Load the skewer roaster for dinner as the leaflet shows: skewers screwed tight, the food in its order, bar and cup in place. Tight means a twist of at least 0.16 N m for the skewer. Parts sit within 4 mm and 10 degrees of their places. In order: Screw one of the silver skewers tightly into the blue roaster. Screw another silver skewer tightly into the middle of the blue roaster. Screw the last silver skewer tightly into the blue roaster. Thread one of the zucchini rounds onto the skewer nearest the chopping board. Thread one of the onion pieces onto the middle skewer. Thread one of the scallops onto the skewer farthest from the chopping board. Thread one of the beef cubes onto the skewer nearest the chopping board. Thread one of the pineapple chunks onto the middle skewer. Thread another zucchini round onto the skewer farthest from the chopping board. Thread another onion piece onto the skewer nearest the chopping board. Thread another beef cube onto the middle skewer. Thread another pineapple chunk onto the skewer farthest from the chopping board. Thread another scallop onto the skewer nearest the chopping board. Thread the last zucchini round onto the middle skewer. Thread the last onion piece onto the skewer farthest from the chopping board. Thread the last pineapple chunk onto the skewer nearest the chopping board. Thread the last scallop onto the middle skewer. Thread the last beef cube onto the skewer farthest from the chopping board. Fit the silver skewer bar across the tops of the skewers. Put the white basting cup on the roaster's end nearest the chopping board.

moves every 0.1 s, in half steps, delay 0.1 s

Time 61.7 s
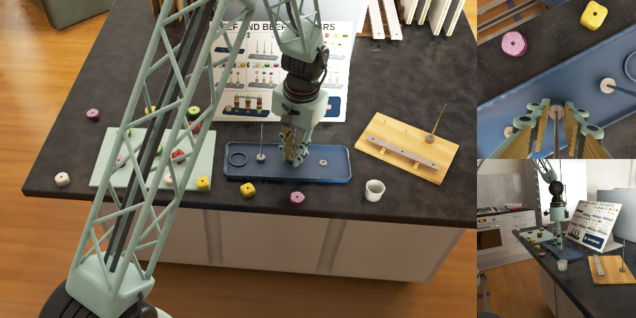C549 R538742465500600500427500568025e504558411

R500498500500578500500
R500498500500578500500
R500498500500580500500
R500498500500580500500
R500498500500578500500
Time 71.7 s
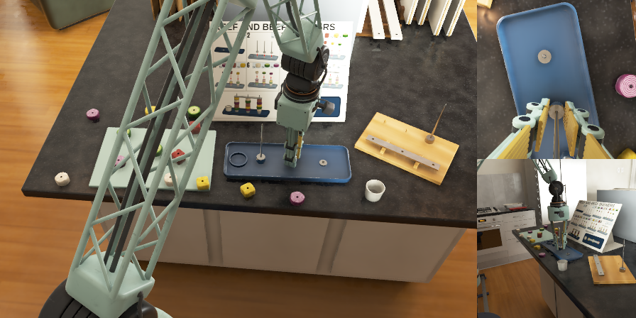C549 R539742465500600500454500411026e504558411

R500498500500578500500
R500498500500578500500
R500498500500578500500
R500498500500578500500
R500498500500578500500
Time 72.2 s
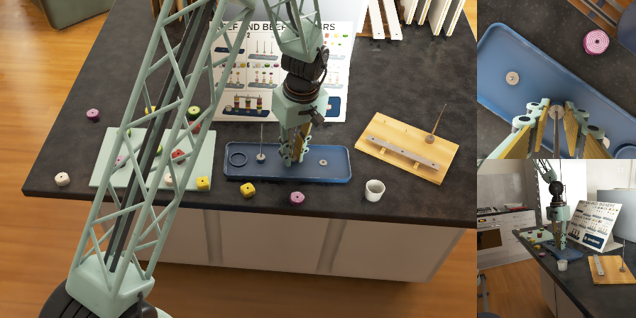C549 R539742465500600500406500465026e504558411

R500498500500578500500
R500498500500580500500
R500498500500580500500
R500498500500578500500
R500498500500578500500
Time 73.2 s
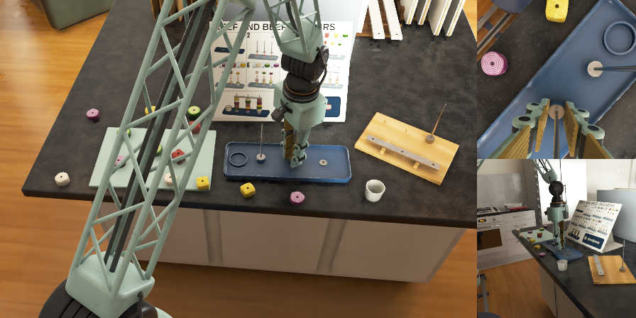C549 R538742465500600500456500590026e504558411

R500498500500578500500
R500498500500578500500
R500498500500580500500
R500498500500580500500
R500498500500578500500
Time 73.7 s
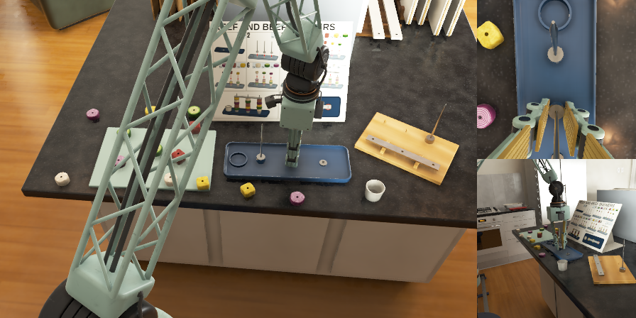C549 R538742465500600500528500596026e504558411

R500498500500578500500
R500498500500578500500
R500498500500578500500
R500498500500578500500
R500498500500580500500
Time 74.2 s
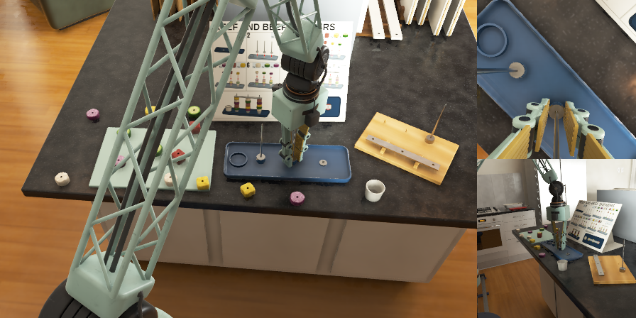C549 R538742465500600500585500553026e504558411

R500498500500580500500
R500498500500578500500
R500498500500578500500
R500498500500574500500
R500498500500546500500
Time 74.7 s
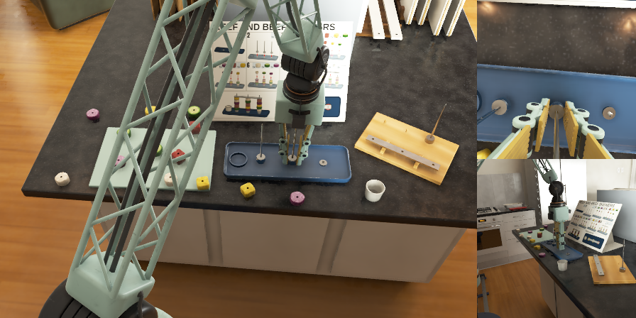C549 R539742465500600500598500482026e504558411

R500498500500516500500
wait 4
R500496500
hold
hold
R500496500500500500510
R500496500500500500508
hold
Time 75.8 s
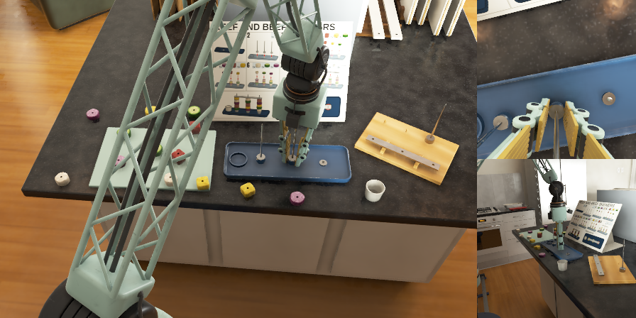C549 R539742465500600500593500463026e504558411

hold
R500500500500484500500
R500500500500454500500
R500500500500432500500
R500500500500424500500
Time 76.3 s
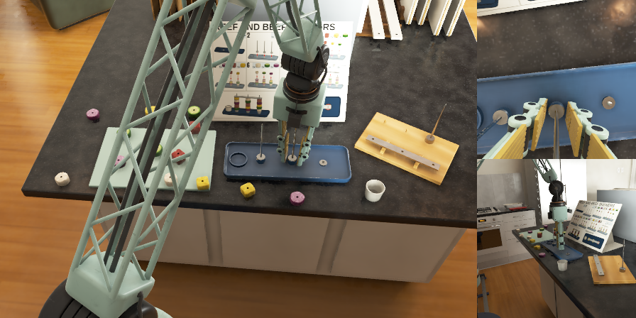C549 R539742465500600500596500471034e504558411

R500500500500424500500
R500500500500424500500
R500500500500424500500
R500500500500424500500
R500500500500426500500
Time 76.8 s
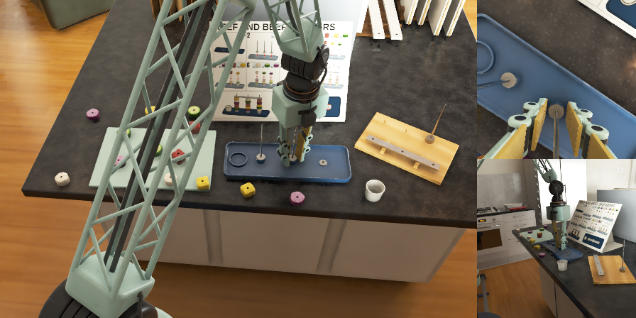C549 R539742465500600500589500546034e504558411

R500500500500426500500
R499500498500424500500
R499500498500424500500
R500500500500426500500
R500500500500426500500
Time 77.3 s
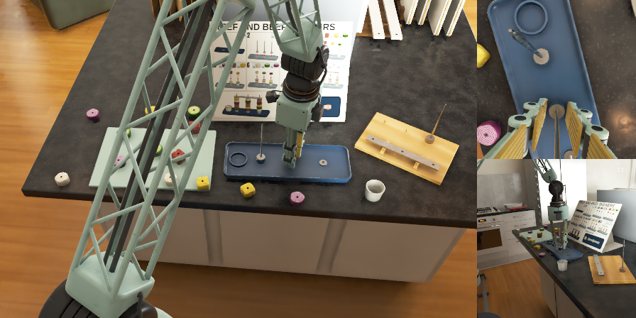C549 R538742465500600500538500593034e504558411

R500500500500426500500
R500500500500424500500
R500500500499424498500
R500500500499424498500
R500500500500426500500
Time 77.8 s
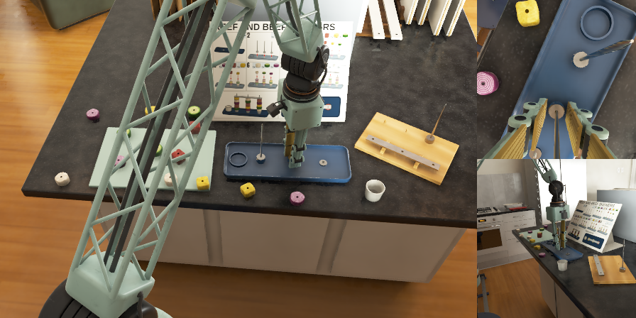C549 R539742465500600500469500595034e504558411

R502500499498426501500
R502500499498442501500
R500500500500470500500
R500500500
hold
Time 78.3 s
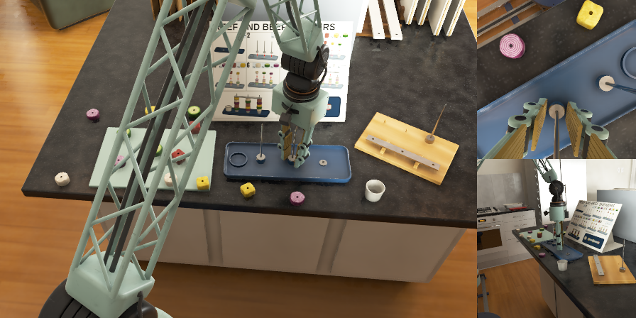C549 R539742465500600500424500565034e504558411

hold
hold
hold
R500502500
hold
hold
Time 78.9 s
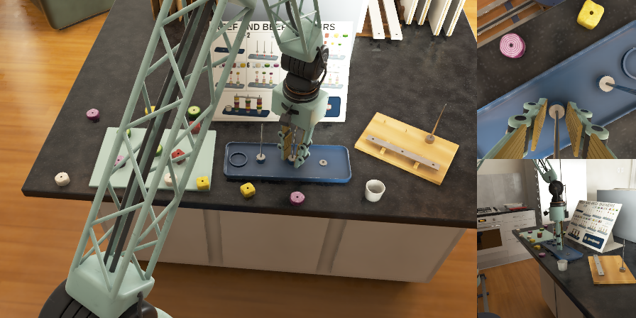C549 R539742465500600500424500565034e504558411

hold
R500500500500500500466
hold
hold
hold
R500500500500506500500
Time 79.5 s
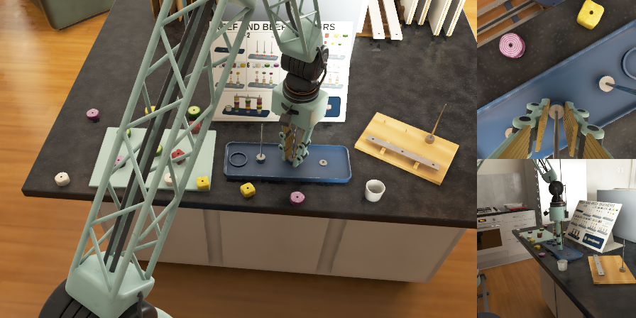C549 R538742465500600500424500565025e504558411

R500500500500532500500
R500500500500560500500
R500500500500572500500
R500500500500574500500
R500500500500576500500
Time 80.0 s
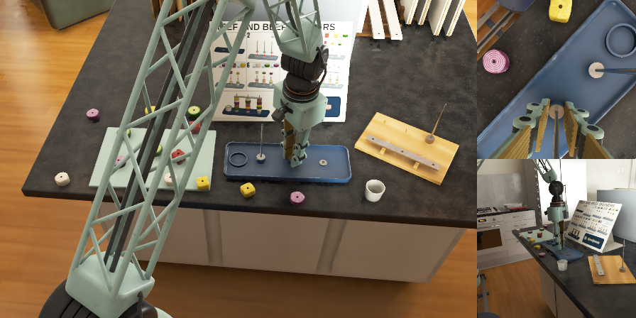C549 R538742465500600500452500588025e504558411

R500500500500576500500
R500500500500576500500
R500500500500576500500
R500500500500574500500
R502500499500576500500
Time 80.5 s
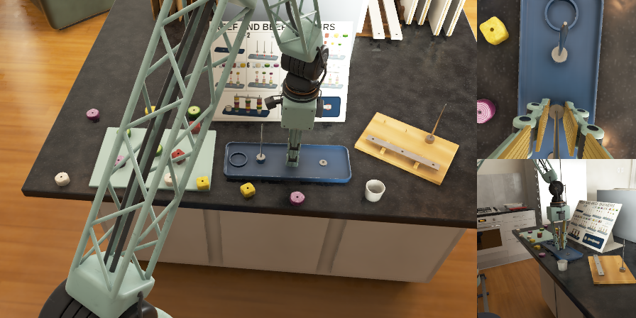C549 R538742465500600500520500598025e504558411

R502500499500576500500
R500500500500578500500
R500500500500578500500
R500500500500576500500
R500500500500576500500
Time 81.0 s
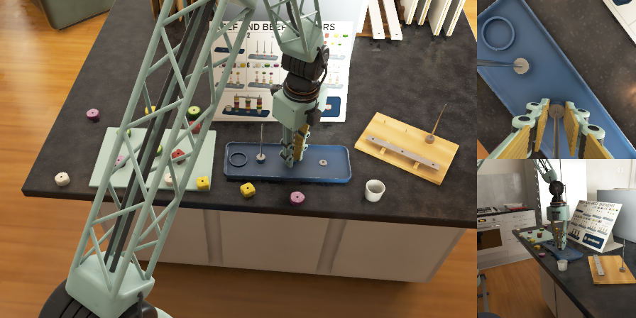C549 R539742465500600500574500567026e504558411

R500500500500576500500
R500498500500576500500
R500498500502576499500
R500500500500578500500
R500500500500572500500
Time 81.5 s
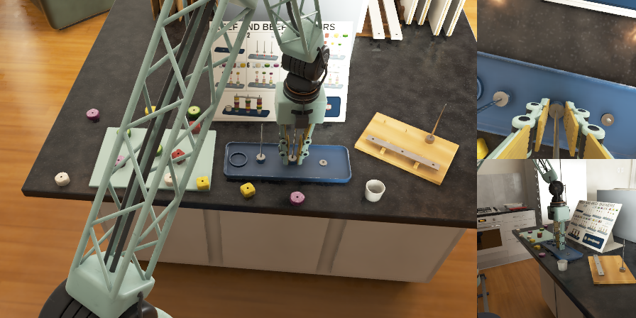C549 R539742465500600500600500504026e504558411

R500500500500544500500
R500500500499516498500
hold
hold
R500500500500500500525
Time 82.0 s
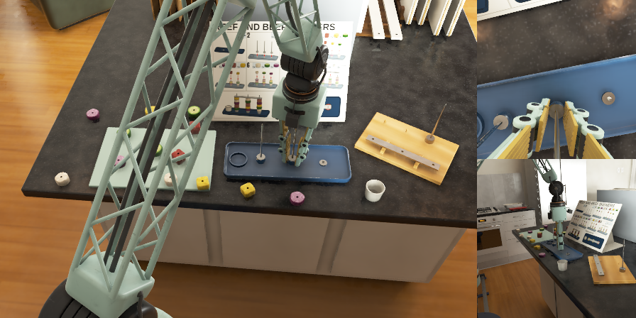C549 R538742465500600500593500463025e504558411

hold
hold
hold
hold
hold
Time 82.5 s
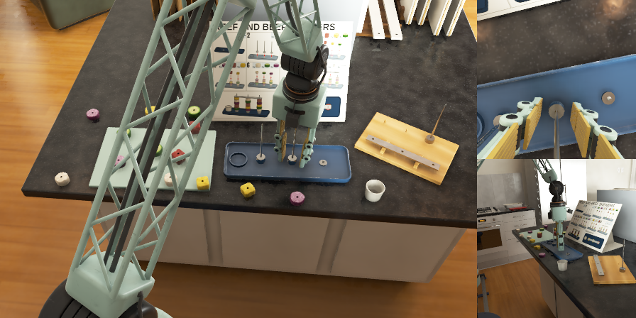C549 R538742465500600500593500463050e504558411

R500494500
R500472500500498500500
R500444500502490499500
R500418500500464500500
R500406500498440501500
R500402500498428501500
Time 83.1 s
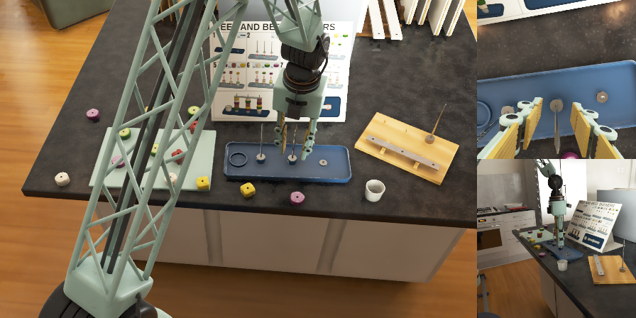C549 R538732465501600500596499474050e500552405

R499402498499426503500
R502402499499424503500
R508402503498424501500
R524410505498426501500
R543420510498426501500
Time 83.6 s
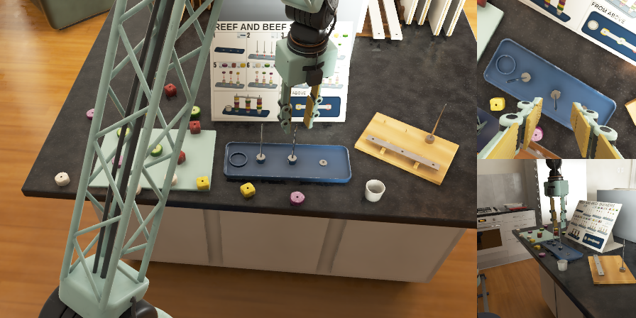C549 R539708465501600501594499534050e491540391

R566444513496426502500
R581470516498428501500
R593492519498428501500
R595500518500428500500
R596508520499428498500
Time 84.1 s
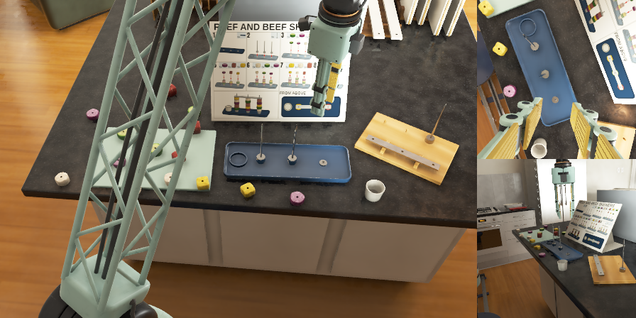C549 R557692468499600500546500589050e497542389

R599510519501428497500
R600508520501426497500
R599508519501426497500
R597508519500426496500
R599508519502426495500
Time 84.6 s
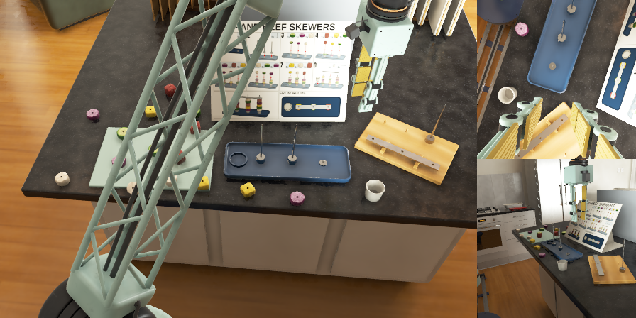C549 R582693473498600499479500598050e514553396

R599508519503426497500
R600510520503426497500
R598510521501426497500
R597508519503426497500
R600510520503426497500
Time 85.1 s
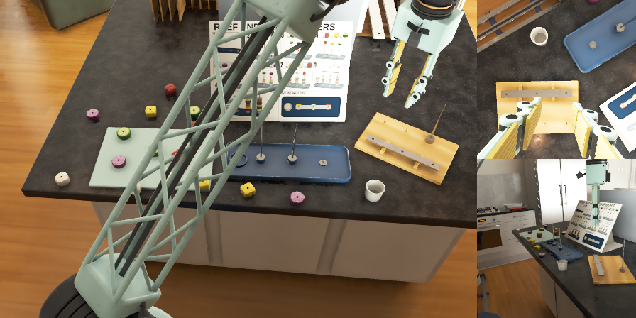C549 R608694477498600499422499562050e530567402

R602508520502426495500
R600512520502426495500
R597514519503428497500
R583522517503444497500
R560530514501468497500
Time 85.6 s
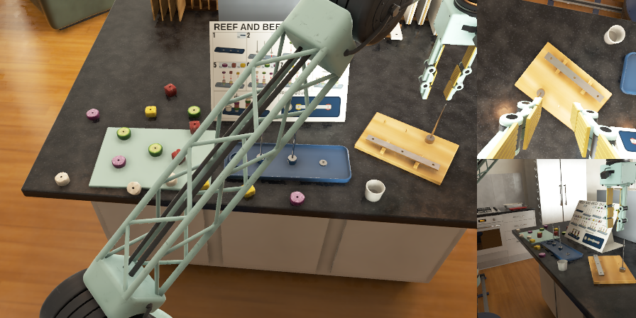C549 R634696482499600499400499498050e547587408

R532524508500486496500
R513512505502496495500
hold
R500498500
hold
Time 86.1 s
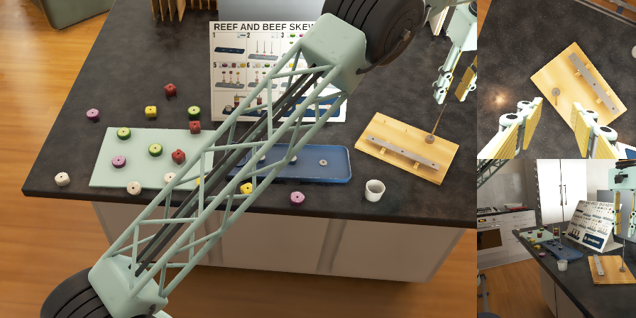C549 R642700484500600500401500483050e553596410

hold
R501524502
R501554502
R500584500
R500594500
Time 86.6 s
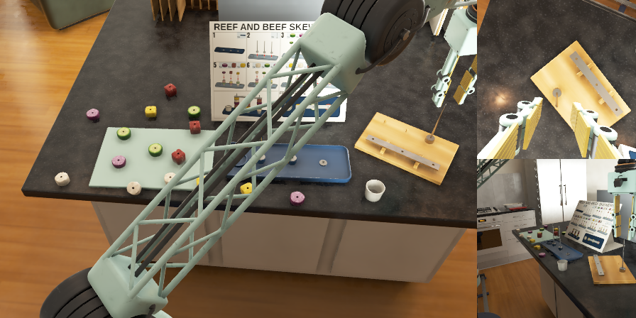C549 R642705484500600500401500483050e553597410

R502598499
R502602499
R500596500
R500588500
R500566500
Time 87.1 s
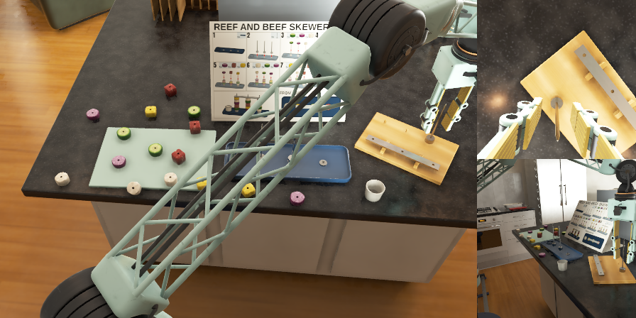C549 R642731484500600500401500483050e557607413

R499544498
R500520500
hold
hold
hold
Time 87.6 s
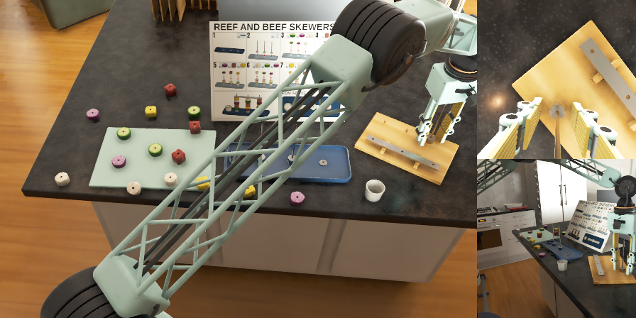C549 R642742484500600500401500483050e559611414

R500500500500500500460
R500500500500500500460
R500500500500500500460
hold
R500500500500500500462
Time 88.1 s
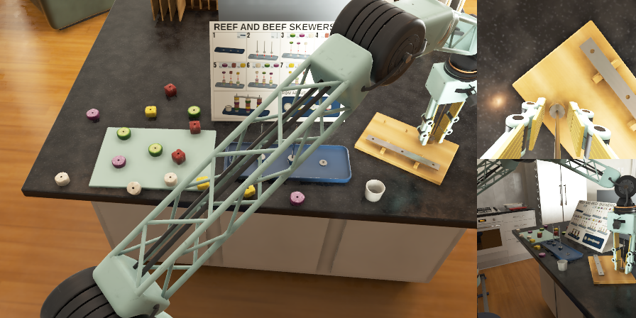C549 R642742484501600500401501483031e559611414

hold
hold
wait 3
R498476501
R490454498500496500500
R459452489500472500500
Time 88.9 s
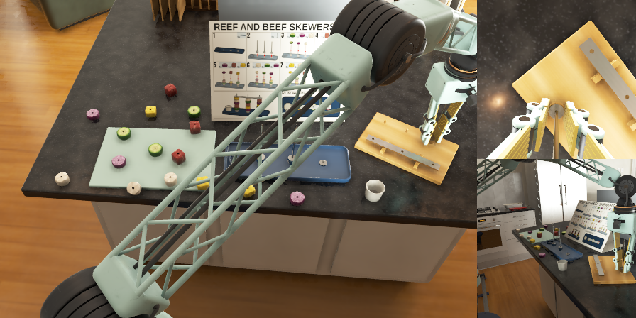C549 R642741484500600500401500483026e558610414

R424474480498446501500
R402488474498430501500
R398490474496426502500
R399492473497426503500
R398494474495424504500
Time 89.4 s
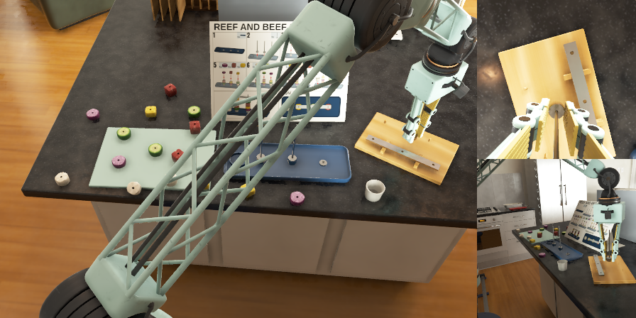C549 R623734479502600501420502440026e546589410

R397492472495422504500
R399494473497424503500
R399494473498424505500
R399494473496424506500
R400496475495424504500
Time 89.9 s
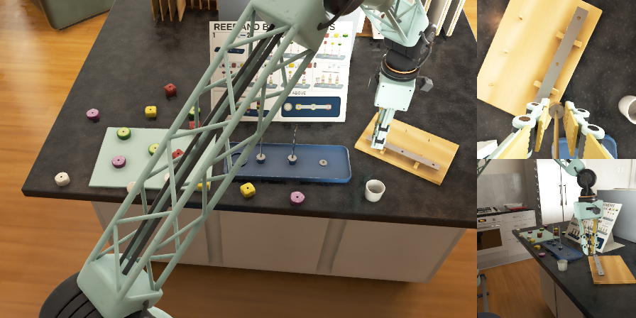C549 R596732472502600501479502402026e531572407

R398496476497424503500
R398496474497424503500
R402496474497428503500
R419504478497442503500
R439508485498462505500
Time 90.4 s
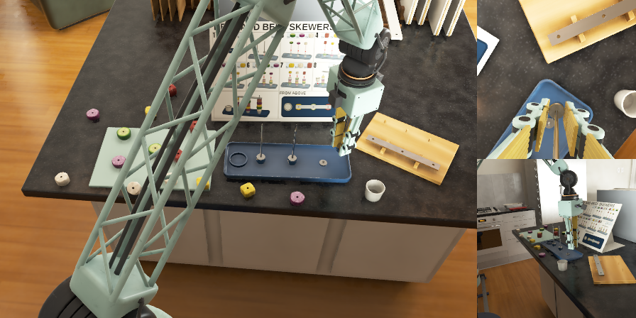C549 R569731465502600501547500412026e516560404

R469508494498482505500
R491502499
hold
R502502499499500503500
R500500500
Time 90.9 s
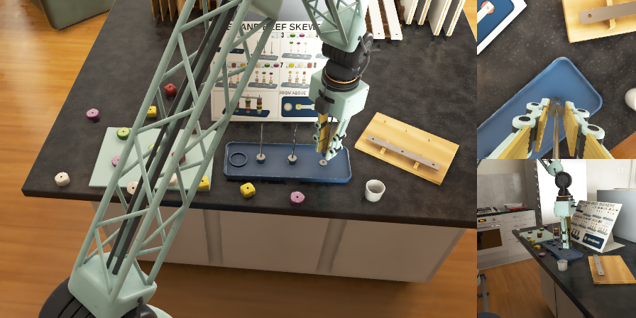C549 R561733463500600500562500422026e513558404

hold
hold
hold
R501518502
R499534503
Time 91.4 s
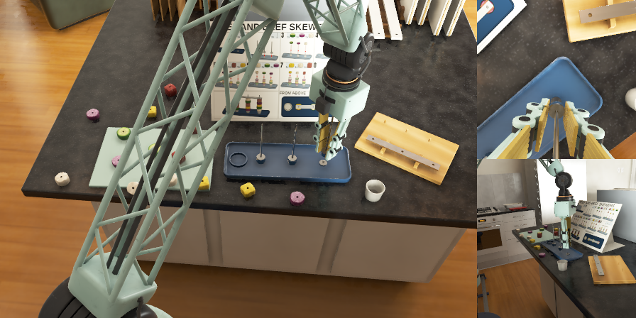C549 R561733463500600500562500422026e513558404

R499536503
R499524498
R499514498
R500512500502500499500
R500506500
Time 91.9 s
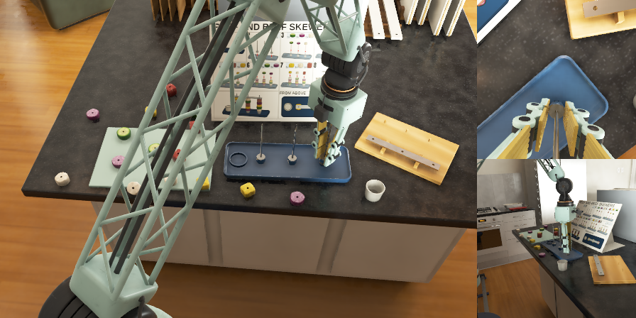C549 R561740464500600500562500422026e516562408

hold
hold
R500504500
R500508500500504500500
R500506500500532500500
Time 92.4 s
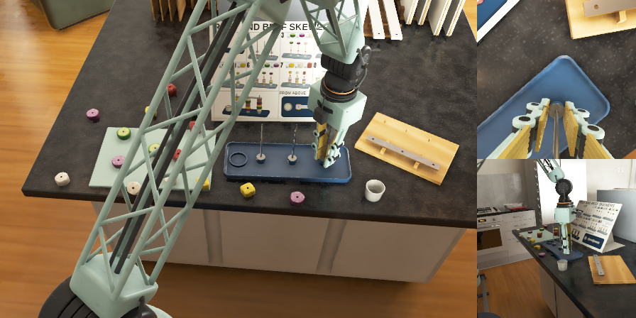C549 R561741464500600500562500422026e516562408

R500502500500562500500
R500502500500576500500
R500502500500578500500
R500502500500578500500
R500502500500580500500
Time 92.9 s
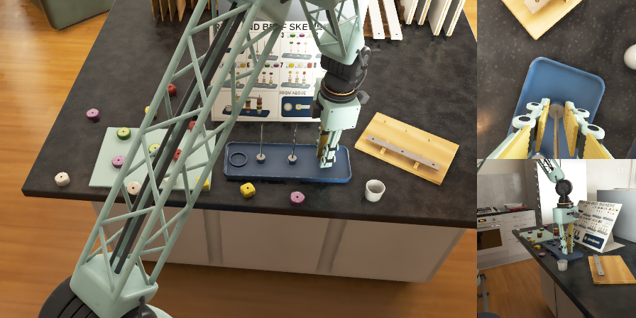C549 R561742464500600500515500401026e516563408

R500502500500580500500
R500502500500578500500
R500502500500578500500
R500502500500578500500
R500502500500578500500
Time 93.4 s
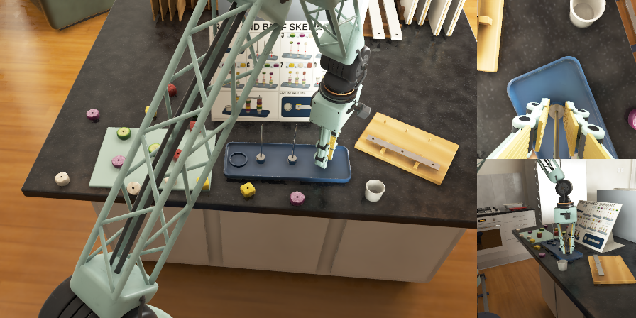C549 R561742464500600500439500421026e516563408

R500502500500578500500
R500502500500578500500
R500502500500578500500
R500502500500578500500
R500502500500580500500
